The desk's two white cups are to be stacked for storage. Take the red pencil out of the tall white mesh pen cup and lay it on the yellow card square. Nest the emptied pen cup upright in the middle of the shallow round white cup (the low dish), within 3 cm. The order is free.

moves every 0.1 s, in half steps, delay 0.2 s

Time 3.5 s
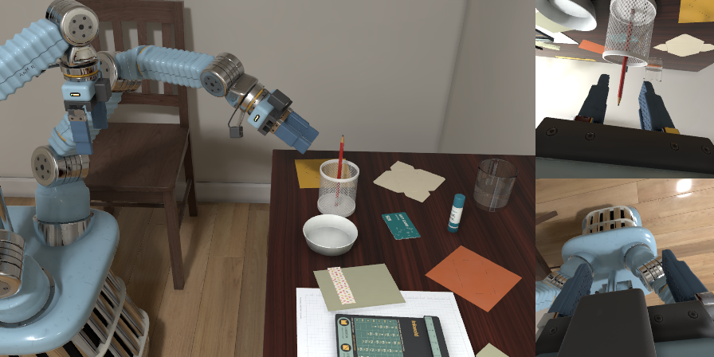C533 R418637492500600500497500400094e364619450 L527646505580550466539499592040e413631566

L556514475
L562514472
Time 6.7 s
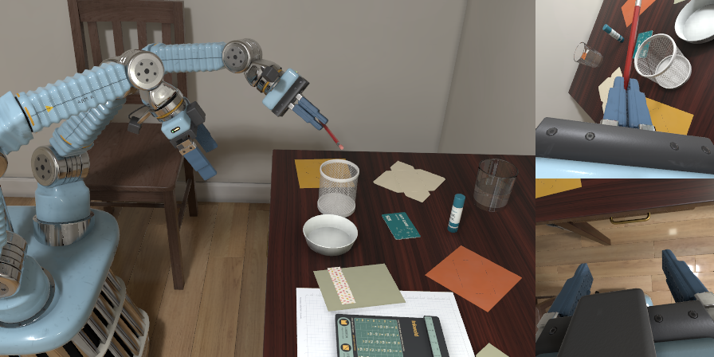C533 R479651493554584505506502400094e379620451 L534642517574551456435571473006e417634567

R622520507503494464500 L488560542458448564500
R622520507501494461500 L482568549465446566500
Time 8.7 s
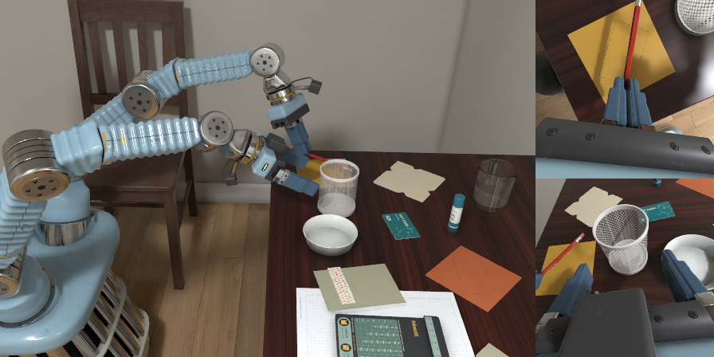C533 R527660497586550512514500401094e404629456 L526671540539589474444500417006e429646566

R564520509e565540514 L500528502
R580524511499500498500e579552523 L500530500
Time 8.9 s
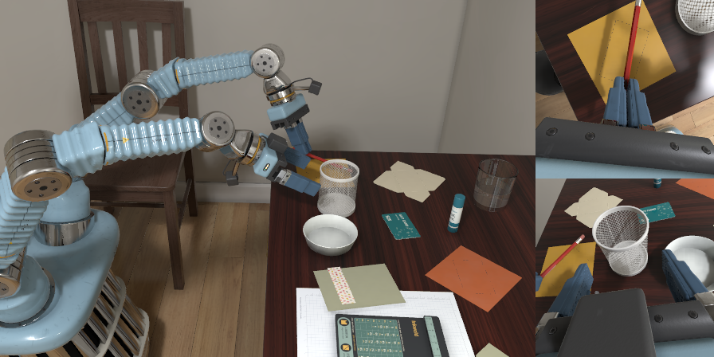C533 R530661497585551512514500401094e407631456 L527673540539589474445500417006e428645566

R577522513 L500524502
R562516509500500498500 L498514501
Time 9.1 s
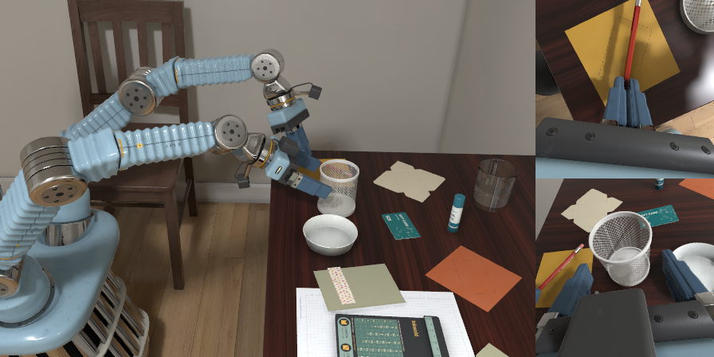C533 R538664498585551512514500401094e414636458 L527676540539588474445499417006e427643567

R537506507 L498504501
R520502503 L498502500
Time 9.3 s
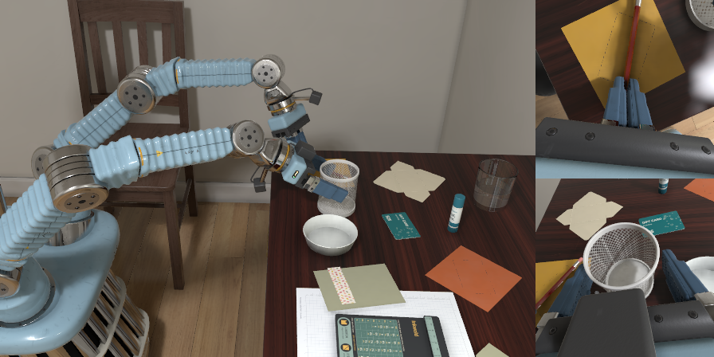C533 R544666499586551512514500401094e420640461 L527678540539588474445499416006e426642567

R506498501
hold
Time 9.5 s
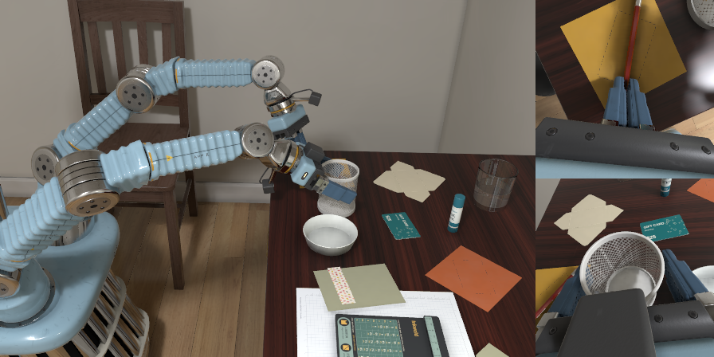C533 R547667499586550512514500401094e422642461 L527679540539588474445500416006e426642567

hold
R498496501500500500460 L498498500500500500524
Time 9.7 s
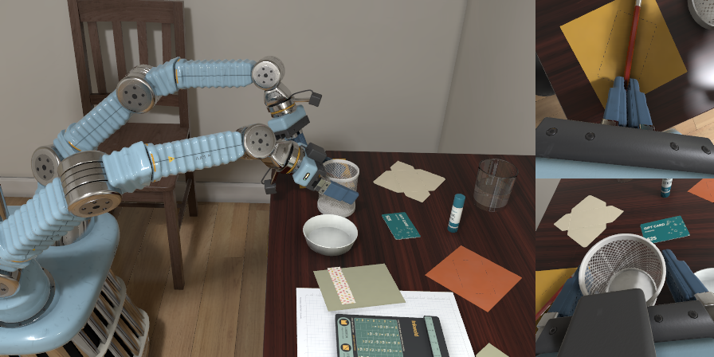C533 R547667499586550512514500401094e423643462 L527679540539588474445500416006e426642567

R500496502500500500460
R500496502500500500460
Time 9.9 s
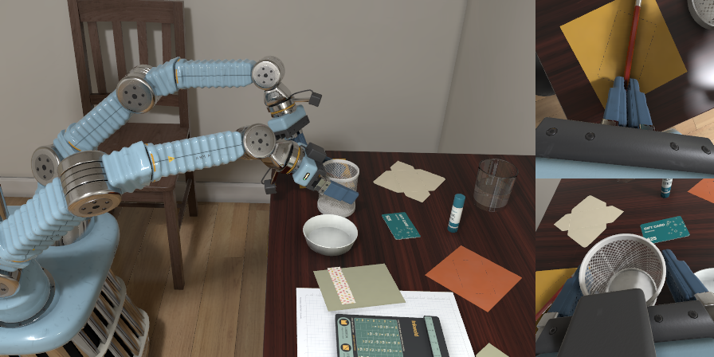C533 R547667499586550512514500401087e423643462 L527679540539588474445499416014e426642567

R498496500500500500490
R496488499500500500490 L493488504
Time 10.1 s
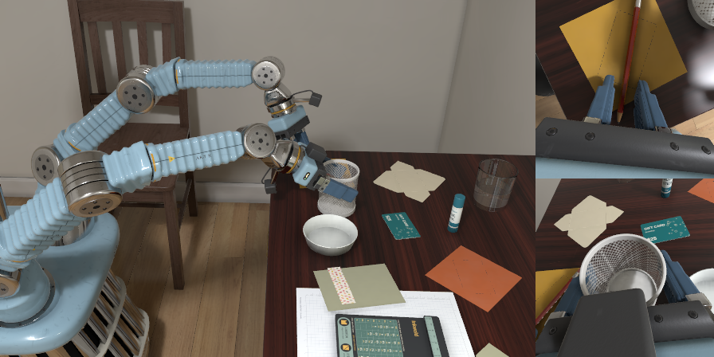C533 R547667499586550512514500401082e423643462 L527679540539588474445499416030e426643567

R497476497500502500490 L485474509
R496452491500504498500 L471454518500500500540
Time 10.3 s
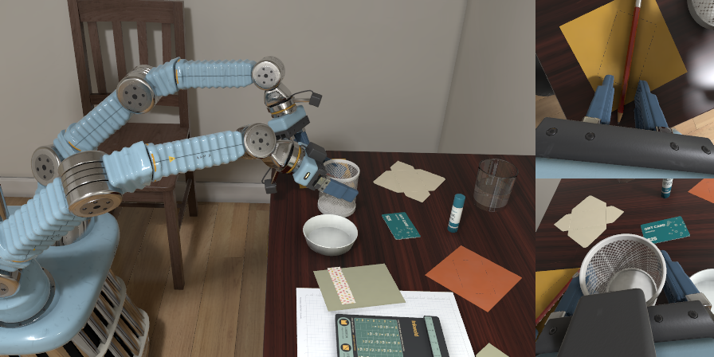C533 R547667499586550512514500401082e423643462 L527679540539588474445499416030e426642567

R495430480500506498500 L454438530500500500540
R486432455500506500500 L439430541500500500540
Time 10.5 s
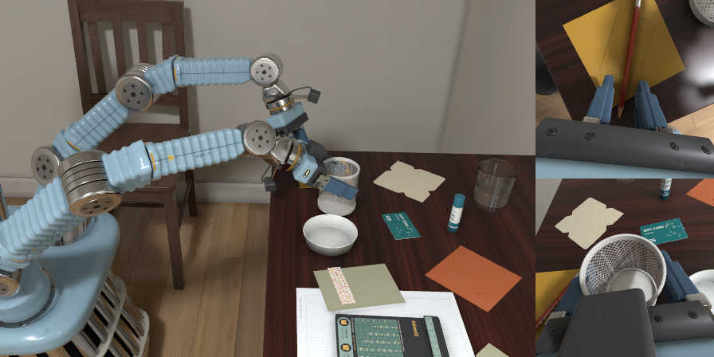C533 R547663499586550511512500401082e423642463 L525675541539588474445499416030e424640568

R480458423500508500500 L428436548500500500540
R476488397500508500500 L432448543500500500535
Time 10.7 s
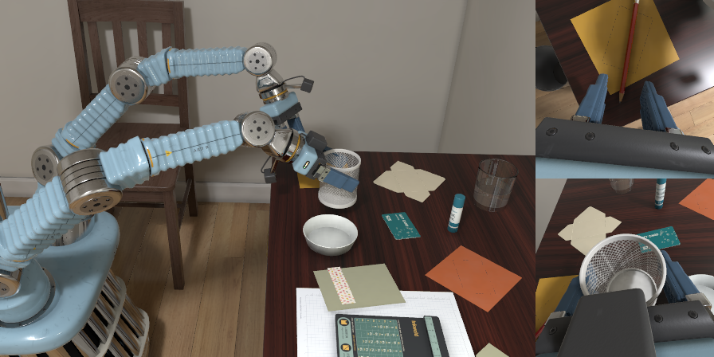C533 R546656495586550509511500401082e422642462 L519668545539588474445499416058e419635571

R475502391500508500500 L446462534
R478508406500506500500 L469476519
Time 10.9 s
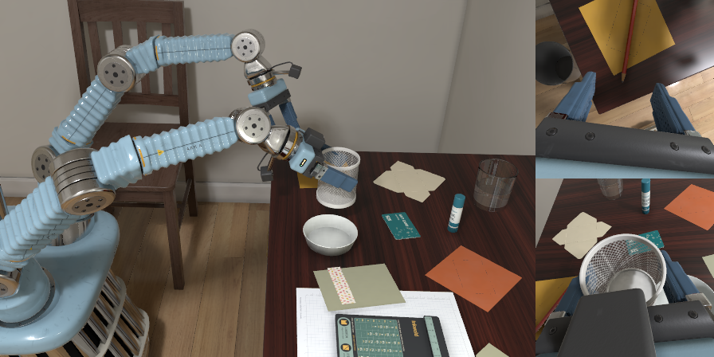C533 R544655485586550507508500400082e418639457 L512663550539588474445500416087e411629575

R482510430500504500500 L485490509
R490508458
